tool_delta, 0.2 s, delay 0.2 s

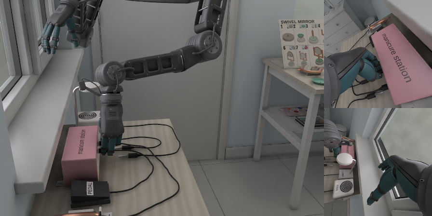R -330 245 1111, 0 100 0, -47 0 -88, 96, tips 15 -12 123, 21 106 124, 4 106 125, -13 107 122. L -163 496 863, -14 96 23, -25 -25 93, 7, tips 14 -36 124, 24 -59 126, 7 -58 125, -10 -43 56. Camera 539, 0 39 92, 100 -1 0

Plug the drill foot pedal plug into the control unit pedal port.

R499500500500500500500 L498500500500501501499t500501500i500499500m500499500r500500500
